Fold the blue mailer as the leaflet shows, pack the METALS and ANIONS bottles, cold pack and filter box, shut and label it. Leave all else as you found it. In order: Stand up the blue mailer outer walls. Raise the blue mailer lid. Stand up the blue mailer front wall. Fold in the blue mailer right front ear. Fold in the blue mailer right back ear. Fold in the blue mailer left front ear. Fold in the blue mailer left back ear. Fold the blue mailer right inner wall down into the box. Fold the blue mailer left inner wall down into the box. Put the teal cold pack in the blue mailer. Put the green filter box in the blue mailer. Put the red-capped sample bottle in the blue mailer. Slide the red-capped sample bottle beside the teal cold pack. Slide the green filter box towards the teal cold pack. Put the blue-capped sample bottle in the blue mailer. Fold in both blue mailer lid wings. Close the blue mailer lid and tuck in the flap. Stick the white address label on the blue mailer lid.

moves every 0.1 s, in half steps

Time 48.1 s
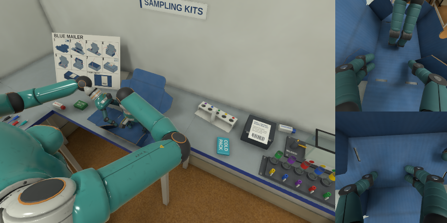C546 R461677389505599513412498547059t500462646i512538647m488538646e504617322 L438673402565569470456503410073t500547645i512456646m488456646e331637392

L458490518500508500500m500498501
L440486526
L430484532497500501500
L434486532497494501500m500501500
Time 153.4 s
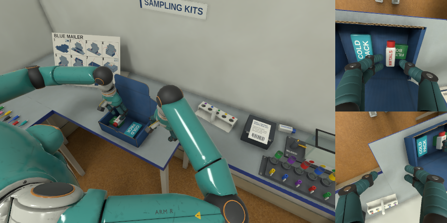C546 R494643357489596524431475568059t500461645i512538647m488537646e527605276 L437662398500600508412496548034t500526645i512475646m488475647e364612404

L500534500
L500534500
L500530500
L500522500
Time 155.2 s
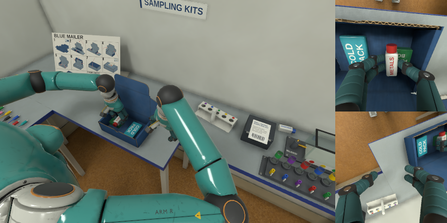C546 R494643357489596524431475568059t500461645i512538647m488537646e527605276 L437670398500600508412496548022t500521645i512481646m488483647e363616402

Lt500490497i500507498m500508498
L501498498t500491497
L503492499t500491497m500508497
L509488496
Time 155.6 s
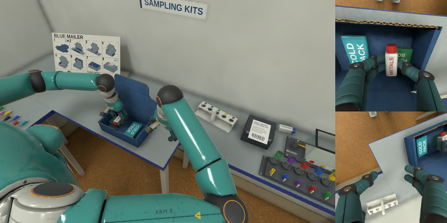C546 R494643357489596524431475568059t500461645i512538647m488537646e527605276 L437669398500600508412496548021t500520645i512481646m488483647e363616402

L519488490
L533492482
L546496475
L555500471
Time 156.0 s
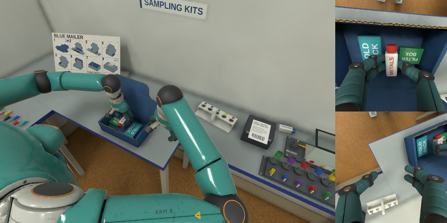C546 R494643357489596524431475568059t500461645i512538647m488537646e527605276 L444668394500600508412496548021t500520645i512481646m488483647e371615400

L558500468
L551502473
L539508478
L529512484
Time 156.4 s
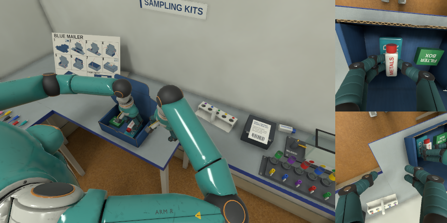C546 R494643357489596524431475568059t500461645i512538647m488537646e527605276 L456669388500600508412496547021t500520645i512481646m488483647e382615395

L515514493501502498500
L505514498
L501512498
hold
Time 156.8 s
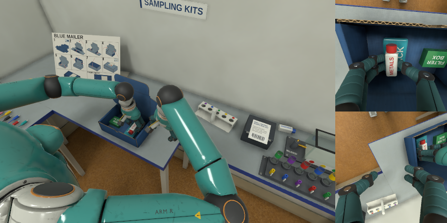C546 R494643357489596524431475568059t500461645i512538647m488537646e527605276 L457672387500600508412496548021t500520645i512481646m488483647e384616394

hold
hold
Lt500495499i500503499m500504499
Lt500501500i500501500m500501500
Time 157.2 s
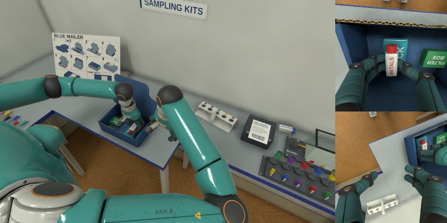C546 R494643357489596524431475568059t500461645i512538647m488537646e527605276 L457672387501600508412497548021t500520645i512481646m488483647e383616394

Lt500501500i500498500m500499500
Lt500502500i500497500m500497500
Lt500503500i500496500m500496500
hold
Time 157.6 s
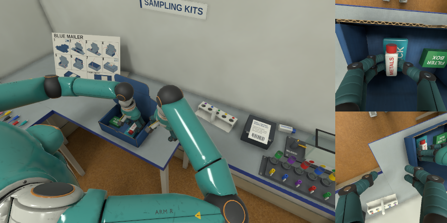C546 R494643357489596524431475568059t500461645i512538647m488537646e527605276 L457672387501600508412497548026t500523646i512479646m488480647e383616394

Lt500501500m500496500
Li500499500
hold
Lt500501500
L500496500
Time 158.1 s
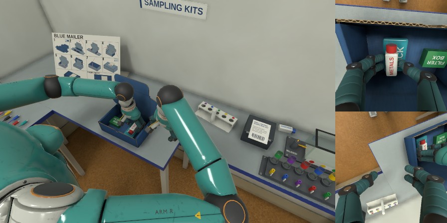C546 R494643357489596524431475568059t500461645i512538647m488537646e527605276 L457672387501600508412497548030t500524646i512477647m488476647e383616394

L500490500
L497478501
L496464500
L488450500500494500500
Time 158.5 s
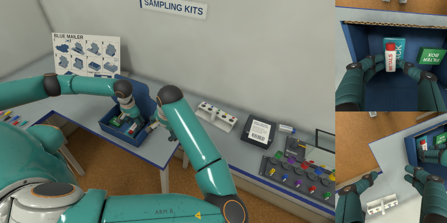C546 R494643357489596524431475568059t500461645i512538647m488537646e527605276 L457667387501600508412497548031t500525646i512477647m488476647e383614395

L478444502498484499500
L468450508497466496500e474480522
L458464514494448494500e460476528
L454478518494436494500e453486527
